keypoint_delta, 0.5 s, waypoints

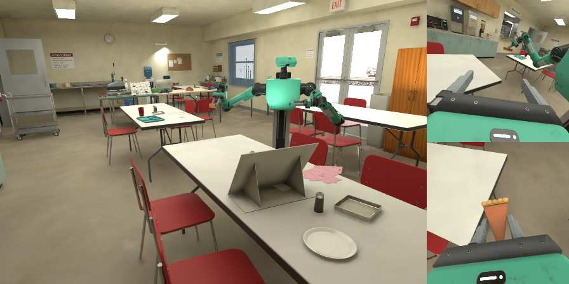R 7 362 2564, -38 77 -51, -81 0 59, 44. L 679 330 2270, -97 7 25, 24 -5 97, 110. Base. Camera 1394, -1 27 96, 100 2 0

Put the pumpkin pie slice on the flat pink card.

R501499500495501502503501497 L501500500499500500499500500 B540644406
